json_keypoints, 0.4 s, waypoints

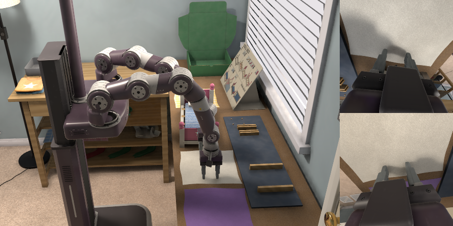R 504 -235 778, 1 0 -100, 100 -7 1, 49. L 518 -57 783, -1 1 -100, -100 6 1, 50. Base. Camera 241 -1549 1876, 6 86 -50, 100 -8 -2
{"right": {"points": [502.2, -234.5, 898.5, 469.1, -232.5, 778.0, 538.4, -237.0, 779.0]}, "left": {"points": [518.3, -57.4, 903.0, 482.6, -54.7, 783.2, 552.7, -59.0, 782.8]}, "base": [0.0, 0.0, 0.000]}

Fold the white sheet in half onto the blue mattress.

{"right": {"points": [502.5, -234.3, 892.8, 469.6, -232.2, 772.4, 538.9, -236.8, 773.3]}, "left": {"points": [518.5, -57.3, 897.0, 482.7, -54.5, 777.3, 552.8, -58.9, 776.8]}}
